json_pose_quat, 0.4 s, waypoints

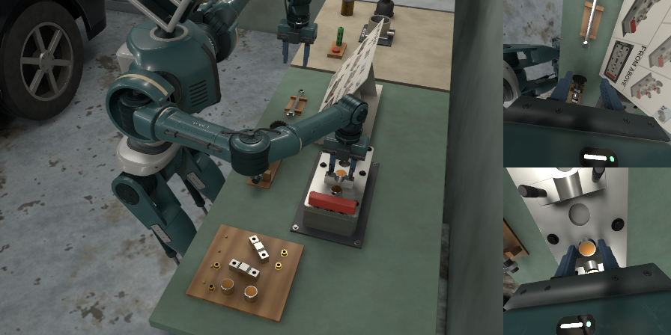R 534 -52 938, -1 0 -100, 100 0 -1, 40. L 316 256 1080, 0 0 -100, 100 0 0, 52. Base. Camera 616 -1061 1823, -24 71 -66, 95 32 0
{"right": {"position": [0.534, -0.052, 0.938], "rotation": [0.003, -0.707, -0.707, 0.003], "gripper": 0.040}, "left": {"position": [0.316, 0.256, 1.080], "rotation": [0.001, -0.706, -0.709, 0.000], "gripper": 0.052}, "base": [0.000, 0.000, 0.000]}

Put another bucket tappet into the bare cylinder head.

{"right": {"position": [0.532, -0.056, 0.987]}}
